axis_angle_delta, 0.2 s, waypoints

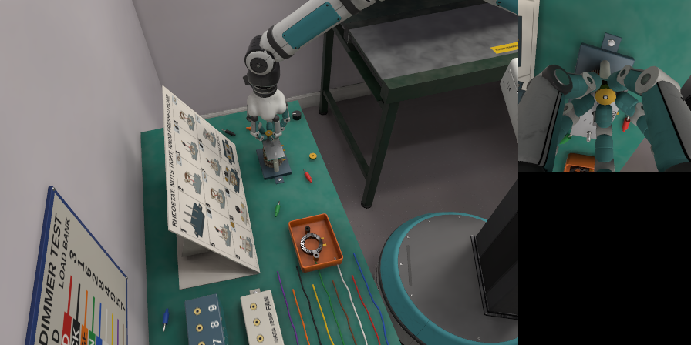R 715 -34 93, 0 0 -100, -97 26 0, 22, tips 0 -19 147, 18 -6 147, 11 16 146, -12 15 147, -18 -6 146. Camera 555 717 884, 16 -60 -78, -98 -17 -7

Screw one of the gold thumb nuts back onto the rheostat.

position: 0.0 0.0 -0.1; rotation: -0.01 0.01 -1.00 1.3; gripper: 1.3; thumb: 0.0 0.5 0.0; index: -0.5 0.2 0.0; middle: -0.3 -0.4 0.0; ring: 0.4 -0.4 0.0; little: 0.3 0.1 0.0
